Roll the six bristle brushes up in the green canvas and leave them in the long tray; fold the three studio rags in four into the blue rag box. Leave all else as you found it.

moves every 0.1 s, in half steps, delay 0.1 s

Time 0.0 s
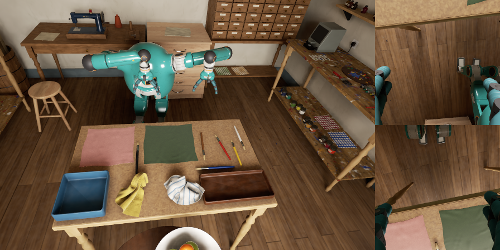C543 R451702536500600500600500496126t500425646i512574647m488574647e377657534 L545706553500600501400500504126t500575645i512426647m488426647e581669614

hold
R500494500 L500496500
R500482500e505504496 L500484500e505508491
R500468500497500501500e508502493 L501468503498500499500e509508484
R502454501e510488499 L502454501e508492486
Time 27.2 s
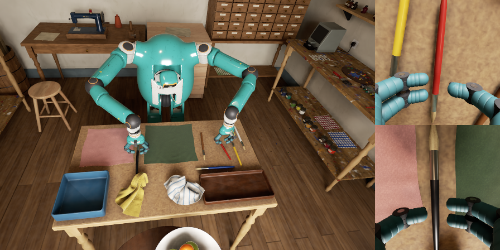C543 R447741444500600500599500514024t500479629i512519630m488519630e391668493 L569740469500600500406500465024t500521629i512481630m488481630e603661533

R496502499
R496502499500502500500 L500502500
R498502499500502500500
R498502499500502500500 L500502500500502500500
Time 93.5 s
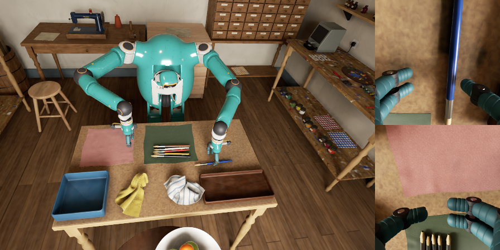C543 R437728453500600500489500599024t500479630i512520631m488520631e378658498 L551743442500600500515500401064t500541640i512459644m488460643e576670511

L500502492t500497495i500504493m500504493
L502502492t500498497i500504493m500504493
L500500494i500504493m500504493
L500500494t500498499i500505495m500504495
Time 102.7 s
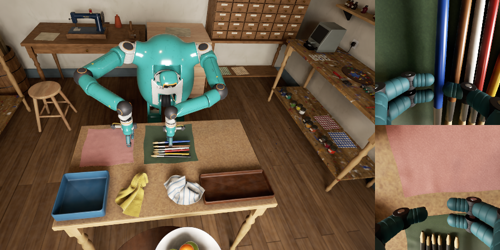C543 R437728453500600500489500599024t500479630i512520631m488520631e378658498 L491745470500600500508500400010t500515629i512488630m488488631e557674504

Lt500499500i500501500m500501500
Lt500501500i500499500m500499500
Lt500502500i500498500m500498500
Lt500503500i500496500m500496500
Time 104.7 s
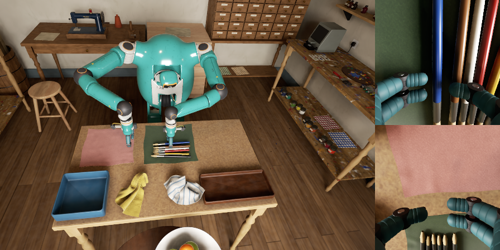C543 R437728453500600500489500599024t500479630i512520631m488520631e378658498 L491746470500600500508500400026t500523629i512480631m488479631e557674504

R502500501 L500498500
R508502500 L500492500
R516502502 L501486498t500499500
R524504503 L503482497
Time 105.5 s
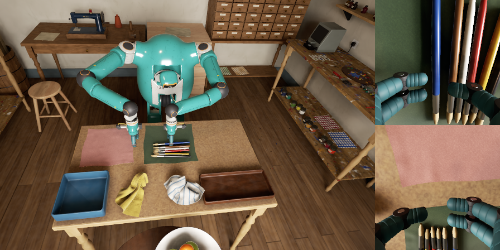C543 R445729454500600500489500599024t500479630i512520631m488520631e383659496 L492740469500600500508500400025t500522629i512480631m488479631e558671504

R540508505e529502487 L515488492
R546510507e533502487 L524490488
R552510509 L531490486500498500500
R555512510 L535492485
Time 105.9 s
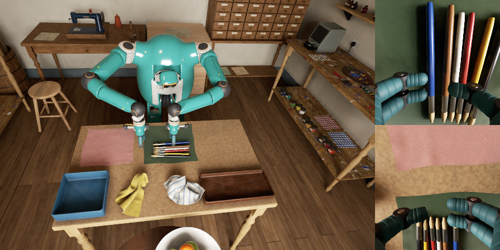C543 R453731455500600500489500599024t500479630i512520631m488520631e388660493 L496738467500600500508500400025t500522629i512480631m488479631e560670504

R555512510 L538492482500498500500
R554512509 L539492480
R552512507 L538492482500498500500
R550510508 L536494483
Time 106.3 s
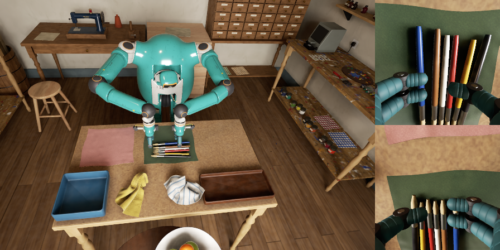C543 R466734457500600500489500599024t500479630i512520631m488520631e400663490 L505736463500600500510500400025t500522629i512480631m488479631e566668506

R543510508 L534496485500498500500
R536508506 L527496487500498500500
R526506503 L519496491
L509498496
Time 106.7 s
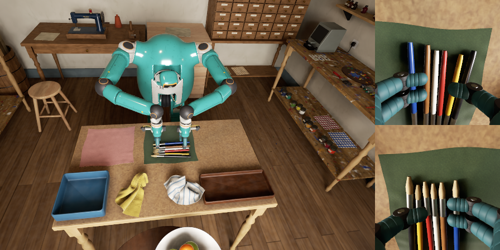C543 R474735458500600500489500599024t500479630i512520631m488520631e406665488 L510735460500600500511500401025t500522629i512480631m488479631e568667507

hold
hold
R500500500
Lt500500501
Lt500507507i500492507m500493506
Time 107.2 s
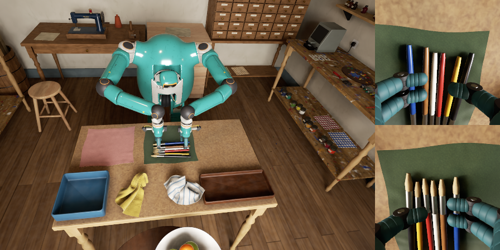C543 R475736458500600500489500599024t500479630i512520631m488520631e407665488 L511735460500600500511500401025t500522630i512480631m488479631e569667507

Lt500522515i500475515m500476515
L500500500t500540516i500462516m500462516
Lt500542510i500458510m500458510
Lt500532502
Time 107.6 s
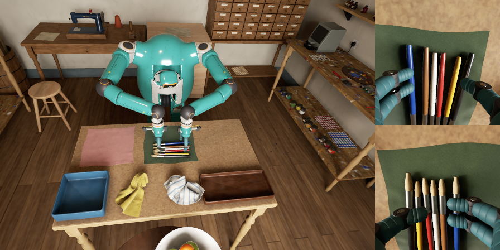C543 R475736458500600500489500599024t500479630i512520631m488520631e407665488 L511735460500600500511500401081t500549646i512452647m488452647e569667507

Lt500518498m500485499
Li500492498m500492498
Lm500495499
Ri500501501
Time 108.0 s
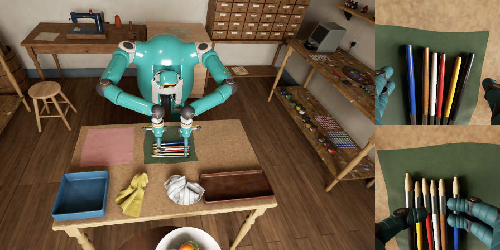C543 R475736458500600500489500599024t500479630i512520631m488520631e407665488 L511735460500600500511500401126t500574646i512428647m488428647e569667507

Rt500493507i500508507m500508507 Lt500501500
Rt500476516i500525516m500525516 Li500499500
Rt500460517i500538516m500538516
Rt500455509i500542509m500542509
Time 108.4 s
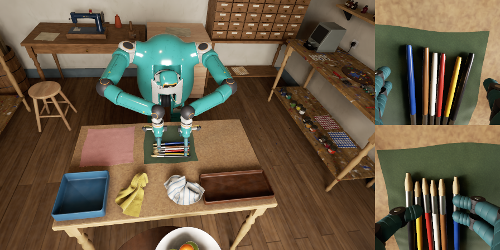C543 R475736458500600500489500599052t500466641i512534642m488534642e407665488 L511735460500600500511500401126t500575645i512426646m488426647e569667507

Rm500529502
Rt500482498i500515499
Ri500509499m500509499
hold
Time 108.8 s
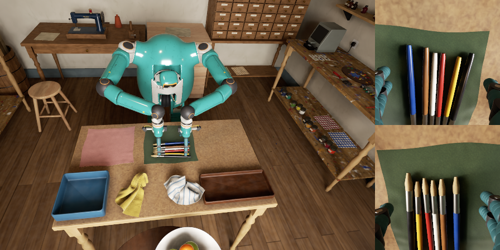C543 R475736458500600500489500599126t500426646i512569647m488569647e407665488 L511735460500600500511500401126t500575646i512426646m488426647e569667507

R500502500 L500502500
R500508500 L500508500
R501516502 L500516500
R501520502 L500522500
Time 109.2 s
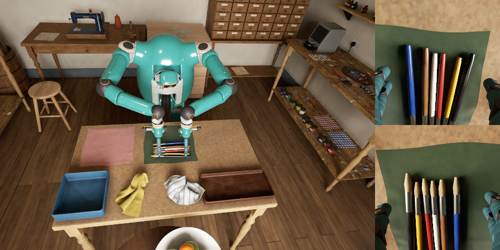C543 R475737458500600500489500599126t500424646i512574647m488574647e407666488 L511736460500600500511500401126t500575646i512426646m488426647e569667507

R502522501 L499524502
R502524501 L499524502
R501524502 L500522500
R501520502 L500518500
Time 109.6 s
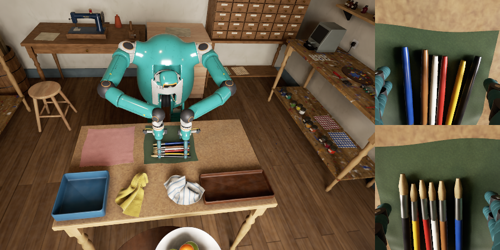C543 R475742459500600500489500599126t500424646i512574647m488574647e408669489 L511741460500600500511500401126t500575646i512426646m488426647e568670507

R501514502t500502500i500499500m500499500 L499514502t500499500i500501500m500501500
R499508502t500505502i500496501m500496501 L499508504t500495502i500504502m500504501
Rt500503500i500497500m500497500 L501504504t500497500i500503500m500503500
R500502500t500502501m500498501 L501502504t500497501i500502501m500502501
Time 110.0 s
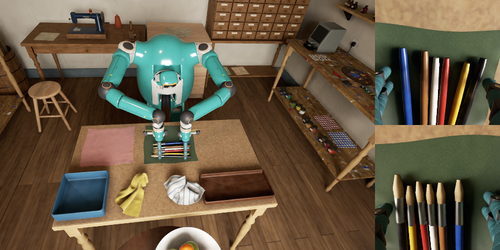C543 R475744459500600500489500599126t500427647i512572648m488572647e408670489 L511743461500600500511500401126t500573646i512428647m488428647e568671507

Rt500501499i500499499m500498499 L499502504t500498499i500502499m500502499
R499500502t500501500i500499500m500499500 L499500504t500499500i500501500m500501500
R499500504t500504501i500498501m500497501 L500500506t500497501i500503501m500503501
Rt500501500i500501500m500501500 L500500506t500501500i500499500m500499500
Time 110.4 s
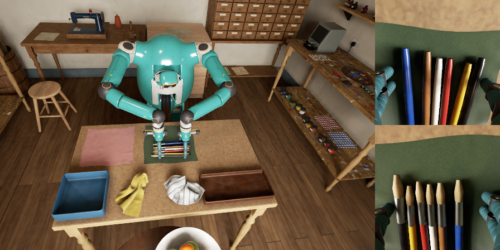C543 R475744459500600500489500599124t500429646i512570647m488569647e408670489 L511744461500600500511500401123t500571646i512430647m488431647e569672508

R499500504t500502500i500498500m500498500 L498500506t500497501i500502501m500502501
R499500504t500504501i500496501m500496501 L498500506t500498499i500502499m500501499
Rt500503501i500497501m500497501 L500500506t500497499m500502499
R501500504t500504501i500496501m500497501e501492498 L500500506t500498499i500502499m500502499
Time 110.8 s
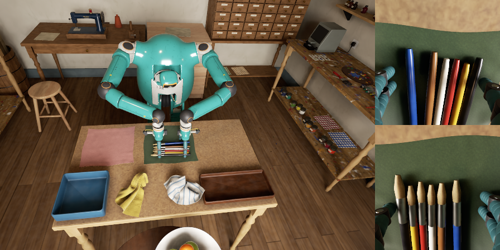C543 R475745460500600500489500599117t500433647i512567648m488566648e408670489 L511744463500600500511500401118t500568646i512433647m488433647e570672508

Rt500502500i500499500m500499500 L498500506t500497499i500503499m500503499
R499500504t500503500i500498500m500498500 L498500506i500504500m500504500
R499500504t500501500m500500499 L498500508t500497500i500504500m500504500
R499500504t500502500i500498500m500498500 L498500508t500497500i500504500m500504500
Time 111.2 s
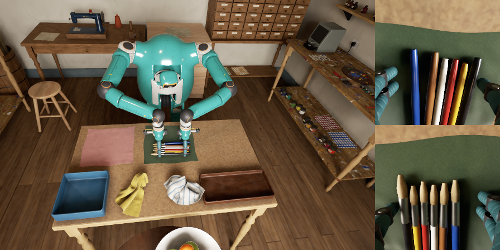C543 R475745461500600500489500599112t500435647i512565648m488564648e407669489 L510744464500600500511500401111t500565645i512437647m488437647e570672508

R499500504t500501500 L500500506t500497500i500504500m500504500
R499500504t500503500i500498500m500498500 L501500504t500497500i500504500
R501500504t500501499i500499499 L501500504t500497500i500504500m500504500
Rt500503500i500498500m500498500 L499500504t500497500
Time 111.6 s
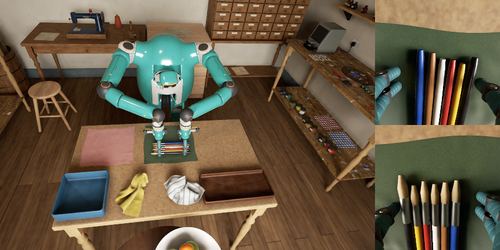C543 R475745462500600500489500599109t500437647i512563648m488563648e407669489 L510744465500600500511500401104t500562646i512441647m488440647e571672508

R499500502t500501499i500499499m500499499 L499500504t500497500i500504500m500504500
R499500502t500503500i500497500m500497500 L499500504t500497500
R499500502t500503500i500497500m500497500 Lt500497500
Rt500504500i500497500m500496500 L499500502i500502500m500502500
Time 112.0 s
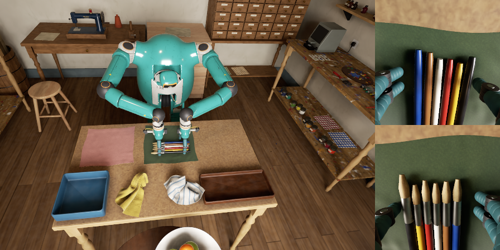C543 R475745462500600500489500599104t500439647i512560648m488560648e407669489 L510744466500600500511500401097t500558646i512444647m488444647e571672509

Rt500504500i500497500 Lt500494501i500505501m500506501
Ri500497500m500497500 Lt500494501i500506501
Rt500503500i500497500m500497500 Lt500494500i500505500m500505500
Rt500503500i500497500 Lt500502499i500497499m500497499
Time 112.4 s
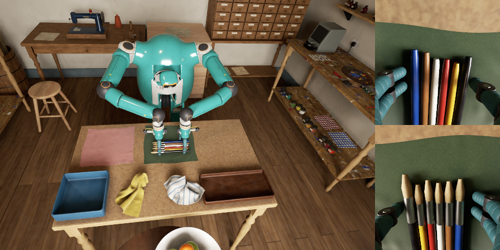C543 R475745462500600500489500599097t500443647i512557648m488557648e407669489 L510744466500600500511500401087t500553646i512449647m488449648e571672509

Rt500503500i500497500m500497500 Lt500504499
Rt500504500i500497500m500497500
Ri500497500m500497500
Rt500503499i500497499m500497499 Li500499500
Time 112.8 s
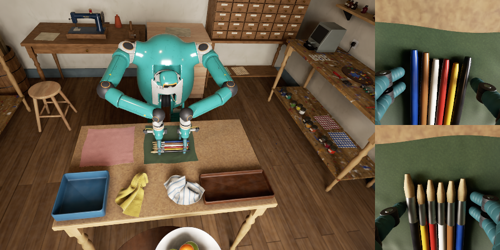C543 R475745462500600500489500599090t500447647i512554648m488553648e407669489 L510744466500600500511500401093t500556645i512446646m488446647e571672509

Rt500503499i500497499m500497499
R500498500t500496499i500503499m500503499
R500492500t500495499 L501494498
R499486498 L501486498
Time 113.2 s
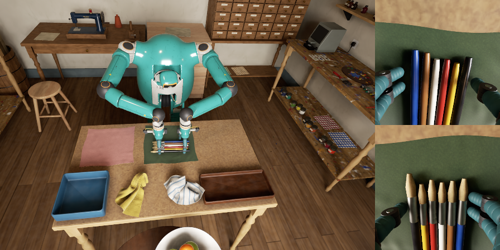C543 R475744462500600500489500599091t500446646i512554647m488553647e407669489 L510743466500600500511500401094t500556645i512445646m488445646e571672509

R499484498t500498500 L502482499
R501484498 L502482499
R501484498 L501484496
R499486496t500503500i500499500 L500486494t500498500i500501500m500501500
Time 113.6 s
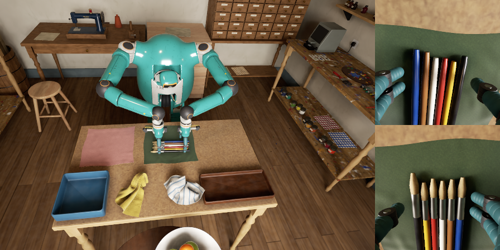C543 R475741462500600500489500599094t500444645i512555647m488555647e406668489 L511740466500600500511500401094t500556645i512445646m488445646e572670509

R499492496t500508500i500496500m500497500 L502492494t500493501i500505501m500505501
R500496494t500506500i500495500m500496500 L502496492t500494500i500505500m500505500
R499498489i500495500m500496500 L503498488t500496500i500505500m500505500
R500498485i500495500m500495500 L504498487i500504500m500504500
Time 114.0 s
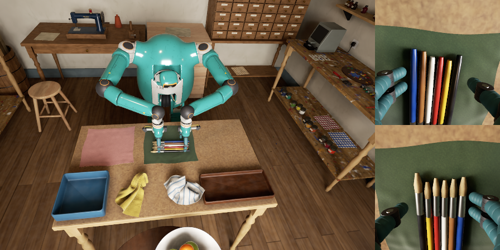C543 R475739460500600500489500599085t500450646i512551647m488552647e406667489 L511738464500600500511500401085t500551646i512449647m488449647e571669508

R499498483i500495500m500495500 L504498487i500505500m500505500
R499496483502500501500t500506500i500495500m500495500 L505496483t500493500i500505500m500505500
R499496481t500503500i500495500m500495500 L506496481t500497500i500505500m500505500
R500498479t500508500i500495500m500495500 L506498481t500492500i500505500m500505500
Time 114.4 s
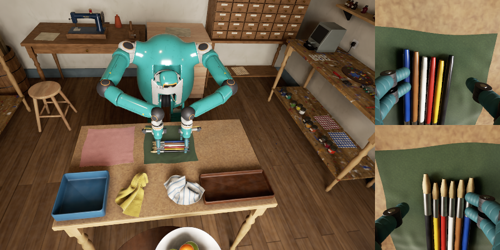C543 R474738457500600501489499599077t500452646i512546647m488547647e408666488 L512738461500600500511500401076t500548646i512454647m488454647e570669508

R500500477t500506500i500495500m500495500 L506500481502500501500t500499500i500505500m500505500
R500498477t500507500i500495500m500495500 L506500479t500493500i500505500m500505500
R500498479i500495500m500495500 L504498478t500496500i500505500m500505500
R500498479t500504500i500495500m500495500 L504498480t500490500i500505500m500505500
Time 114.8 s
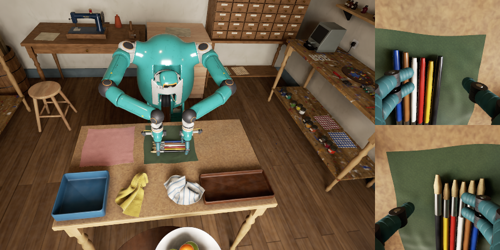C543 R474738452500600501489499599065t500459646i512541647m488541647e410666488 L513737456499600501511501401066t500543646i512459647m488460647e568668507

R500500479502500499500t500505500i500495500m500495500 L505500483t500495500i500505500m500505500
R501500482t500505500i500495500m500495500 L505502483t500495500i500505500m500505500
R501502482t500505500i500495500m500495500 L506502481t500495500i500505500m500505500
R500502479t500505500i500495500m500495500 L504502480502500499500t500495500i500505500m500505500
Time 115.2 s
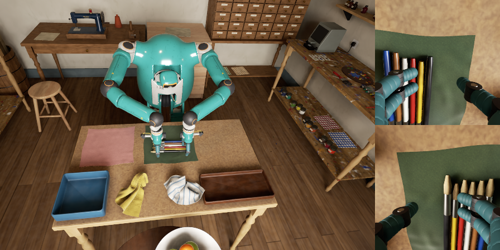C543 R474738447500600502489498599053t500465646i512535647m488535647e413667488 L514737452499600501511501401052t500535646i512465647m488466647e565668505

R500504479t500505500i500495500m500495500 L504504480t500495500i500505500m500505500
R502506480t500505500i500495500m500495500 L503508482t500495500i500505500m500505500
R503508482t500505500i500495500m500495500 L505508483t500495500i500505500m500505500
R503506482t500505500i500495500m500495500 L505506483t500495500i500505500m500505500
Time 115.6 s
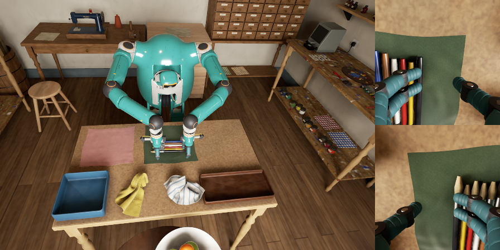C543 R474739444500600502489498599043t500470646i512530647m488531647e415667488 L515739448500600503511503401042t500530646i512470647m488471647e562669505

R502506486t500505500i500495500m500495500 L502506486t500495500i500505500m500505500
R501504490t500505500i500495500m500494500 L501504490t500496500i500505500m500505500
Rt500502500i500499500m500498500 Lt500496499i500503499m500503499
Rt500507498i500495499m500494499 Lt500499500i500501500m500501500
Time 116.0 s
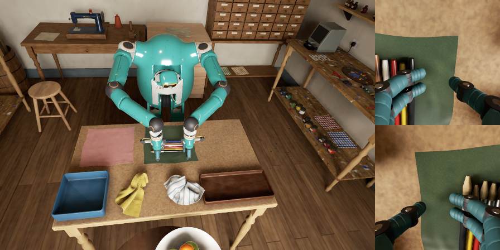C543 R474740441500600502489498599032t500476646i512524647m488525647e418668488 L515739445500600502511502401031t500524646i512476647m488476647e559669504

R500500500t500501500i500499500m500499500 Lt500496499i500503499m500503499
Rt500505499i500496499m500495499 Lt500492498i500506499m500506499
Rt500498501i500500501m500500501 L500502500t500499500i500501500m500501500
R500506500m500500501 L500506500t500503501
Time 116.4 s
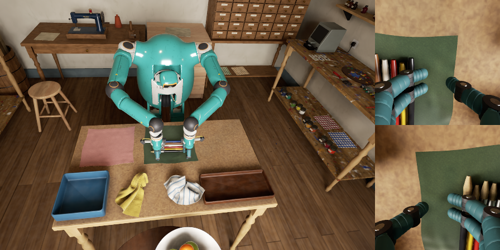C543 R474740441500600502489498599025t500479645i512522646m488521646e418668488 L515739445500600502511502401022t500519644i512480646m488480646e559669504

R500510500i500501500m500501500 L500510500
R500514500 L500514500
R500514500 L500514500t500501500
R499516502 L500516500
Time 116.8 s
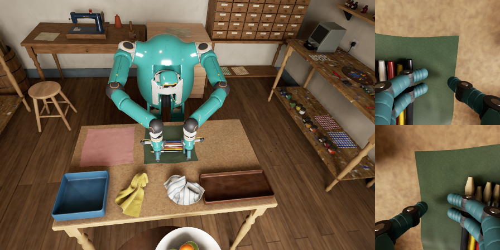C543 R474743441500600502489498599028t500477646i512522646m488522647e419669488 L515742445500600502511502401028t500523646i512478646m488479646e559670504

R500514500 L500514500
R500512500 L500512500
R500508500 L501508498
hold
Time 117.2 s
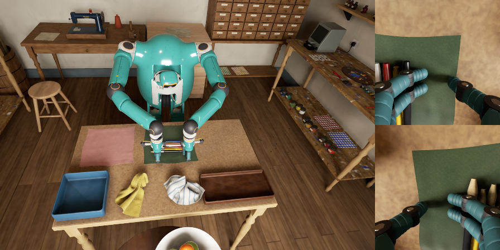C543 R474745441500600502489498599028t500477646i512522646m488522646e419671488 L515744445500600502511502401027t500523645i512478646m488479646e558672504

hold
R500504500502500501500t500501500i500499500m500499500 Lt500500501i500501500m500501500
Rt500503499m500498500 Lt500498500
Rt500507498i500495499m500495499 Lt500493498i500505499m500505499
Rt500511497i500493498m500492498 Lt500488496i500509498m500509498
